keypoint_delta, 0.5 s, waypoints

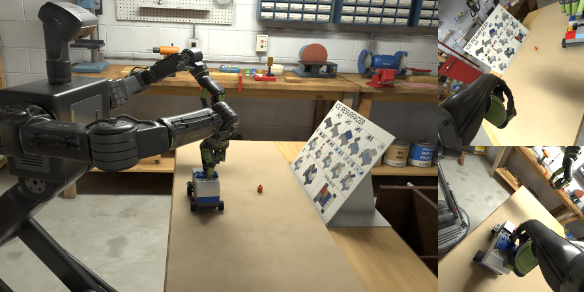R -12 456 1042, 1 100 -1, -19 1 98, 8, tips 18 31 106, 18 62 107, 6 45 63, -10 43 56, -21 41 51. L -10 377 1442, -1 100 -1, -88 0 47, 0, tips 17 -40 106, 20 -52 107, 6 -44 68, -10 -41 60, -22 -41 55. Base. Camera 563, 2 33 94, 100 -5 0

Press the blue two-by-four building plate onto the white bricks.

R499518499499499510502499494t500507497i501491497m500500500r500500500l500500500 L499500500497499503504499498t501498499i500502499m500500500r500500499l500500500 B500500500
